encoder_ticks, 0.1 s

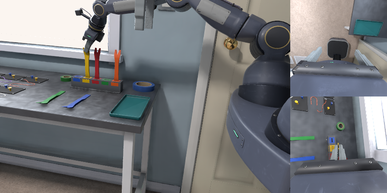R joints 5 64 -14 32 -26 50 -7, 775 -400 191, 47 -32 -82, 0 -93 36, 3. L joints -38 29 -4 83 -15 80 39, 433 13 329, 0 0 -100, 0 -100 0, 110. Torso joints 506. Camera 325 588 344, 15 -93 -33, -98 -18 7
2104,2779,1891,2412,1758,2614,1967,3,1612,2383,2000,2990,1881,2956,2487,110,506

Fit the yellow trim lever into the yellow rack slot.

2104,2778,1892,2414,1758,2612,1967,38,1612,2383,2000,2990,1881,2956,2487,110,506
